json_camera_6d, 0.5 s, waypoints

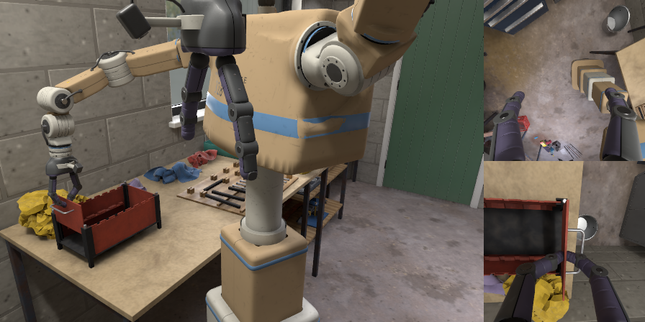R -528 125 1050, -5 96 28, -56 21 -80, 0, tips 0 -6 144, 0 6 145. L -31 -18 383, -1 94 34, -50 -30 81, 126, tips 0 75 146, 0 -74 147. Base. Camera 672, 1 -94 -34
{"right": {"position": [-0.528, 0.125, 1.050], "rotation": [0.829, 0.195, -0.525, -0.558, 0.206, -0.804], "gripper": 0.000, "thumb": [0.000, -0.006, 0.144], "index": [0.000, 0.006, 0.145]}, "left": {"position": [-0.031, -0.018, 0.383], "rotation": [-0.865, 0.162, -0.475, -0.502, -0.296, 0.813], "gripper": 0.126, "thumb": [0.000, 0.075, 0.146], "index": [0.000, -0.074, 0.147]}, "base": [0.000, 0.000, 0.000]}

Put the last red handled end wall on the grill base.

{"right": {"position": [-0.528, 0.148, 1.058], "rotation": [0.828, 0.187, -0.528, -0.559, 0.206, -0.803], "gripper": 0.000, "thumb": [0.000, 0.027, 0.118], "index": [0.000, -0.041, 0.102]}, "left": {"position": [-0.031, -0.018, 0.384], "rotation": [-0.865, 0.161, -0.474, -0.501, -0.296, 0.813], "gripper": 0.126, "thumb": [0.000, 0.075, 0.146], "index": [0.000, -0.074, 0.147]}, "base": [0.000, 0.000, 0.001]}
